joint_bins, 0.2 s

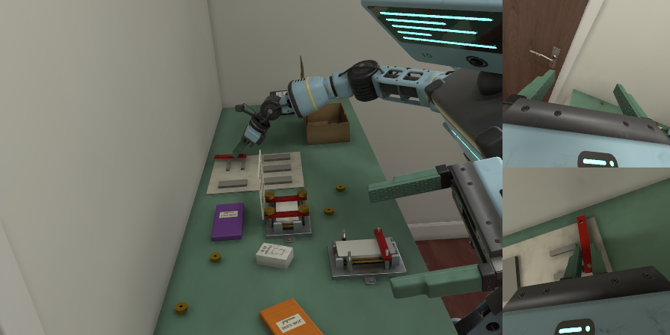R joints 121 56 -113 50 -73 32 -4, 709 -597 857, 66 -7 -74, -10 -99 0, 17. L joints 47 62 47 127 -108 83 31, 431 490 1229, 98 -5 -18, 0 -96 27, 110. Torso joints 370. Base. Camera 524 890 1506, 8 -90 -43, -99 -4 -11

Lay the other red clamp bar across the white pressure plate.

147 147 120 166 108 131 144 28 128 128 127 128 128 128 128 255 128 128 128 128
